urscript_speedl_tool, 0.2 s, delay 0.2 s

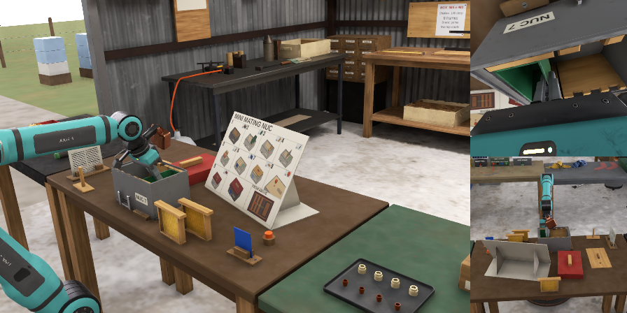R -292 566 1418, 30 91 29, -70 0 72, 2. Base. Camera 673, -2 34 94, 100 6 0

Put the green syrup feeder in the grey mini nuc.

speedl(in_tool([0.002, 0.000, 0.004, 0.00, 0.00, 0.00]), a=5)
rq_move(255)
set_base([0.000, 0.000, 0.00])
